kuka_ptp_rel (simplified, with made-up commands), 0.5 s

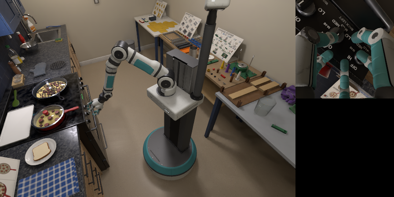R joints 42 47 112 -24 -26 -78, 560 -398 108, 63 -34 -70, 48 88 1, 47, tips 0 -32 146, 30 -10 146, 19 25 146, -19 25 146, -30 -10 147. Torso joints 751. Base. Camera 651 680 1125, -38 -61 -70, -81 58 -7

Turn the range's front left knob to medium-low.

PTP_REL {A1 4.94, A2 11.77, A3 4.02, A4 -10.66, A5 -36.99, A6 -9.32}
GRIP(47.6)
